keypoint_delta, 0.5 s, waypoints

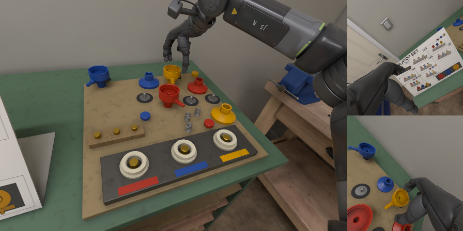R 30 236 509, 0 100 -1, -57 1 82, 75, tips 15 1 125, 24 91 125, 7 91 125, -10 41 66, -22 39 59. L -450 12 -40, 0 100 0, 36 0 -93, 96, tips 15 12 123, 21 -106 124, 4 -106 125, -13 -107 122, -28 -104 102. Base. Head -22 30. Camera 345, 6 68 73, 100 -9 0

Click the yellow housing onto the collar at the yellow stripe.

R492515518498500501498498501t500500500i500500500m500500500r500500500l500500500 L500500499500500501500500501 B500500500 E501500
